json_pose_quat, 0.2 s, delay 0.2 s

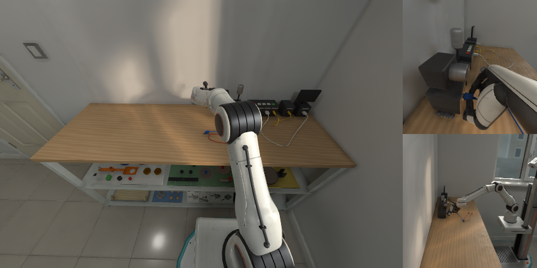R 805 38 34, 50 -7 -86, -12 -99 1, 4, tips 22 49 153, 25 85 155, 9 64 89, -14 62 80, -31 60 72. Base. Camera 22 160 614, 71 2 -71, 3 -100 0
{"arm": {"position": [0.805, 0.038, 0.034], "rotation": [0.020, 0.963, -0.059, 0.262], "gripper": 0.004, "thumb": [0.022, 0.049, 0.153], "index": [0.025, 0.085, 0.155], "middle": [0.009, 0.064, 0.089], "ring": [-0.014, 0.062, 0.080], "little": [-0.031, 0.060, 0.072]}, "base": [0.000, 0.000, 0.000]}

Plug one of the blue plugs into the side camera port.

{"arm": {"position": [0.814, 0.038, 0.035], "rotation": [0.020, 0.963, -0.058, 0.263], "gripper": 0.000, "thumb": [0.028, 0.068, 0.145], "index": [0.029, 0.065, 0.145], "ring": [-0.014, 0.062, 0.079]}}
